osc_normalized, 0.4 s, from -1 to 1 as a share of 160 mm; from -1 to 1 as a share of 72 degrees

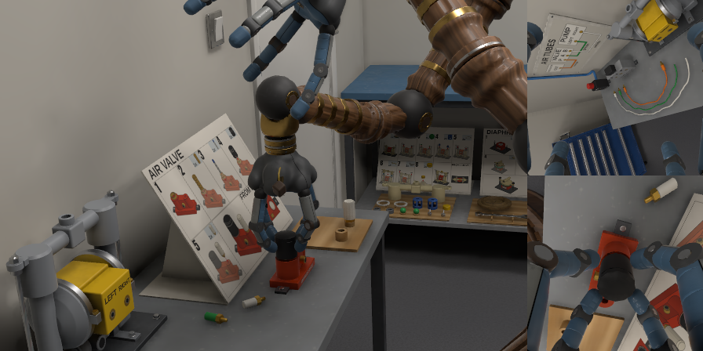R 620 193 97, 0 -1 -100, 70 -72 1, 54, tips 0 -37 179, 37 0 178, 0 37 179, -37 0 179. L 647 462 506, 74 28 -61, 2 -92 -40, 195, tips 0 110 179, 110 0 179, 0 -110 179, -110 0 179. Camera 549 1585 705, 7 -94 -32, -100 -5 -7

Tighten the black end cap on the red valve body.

[0.000, -0.002, 0.001, 0.001, -0.001, 0.628, 0.44, 0.000, 0.000, 0.000, 0.000, 0.000, 0.000, 0.000, 0.000, 0.000, 0.000, 0.000, 0.000, 0.000, 0.000, 0.000, 0.000, 0.000, 0.000, -1.00, 0.000, 0.000, 0.000, 0.000, 0.000, 0.000, 0.000, 0.000, 0.000, 0.000, 0.000, 0.000]
